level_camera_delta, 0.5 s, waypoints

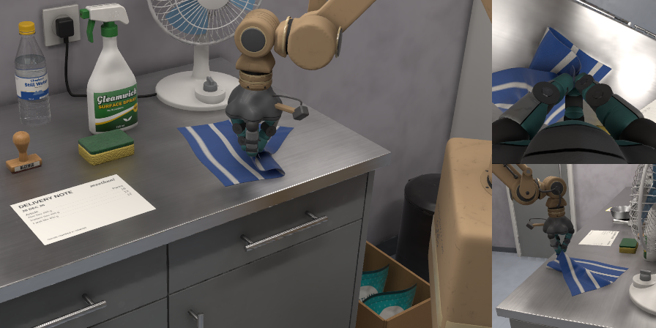R 37 702 1369, 0 100 0, -90 0 -44, 2, tips 0 -11 120, 10 6 120, -10 6 120. Camera 770, 2 48 88, 100 -3 0

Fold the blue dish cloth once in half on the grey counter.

R484540484500505500498t500511493i486492489m512493491
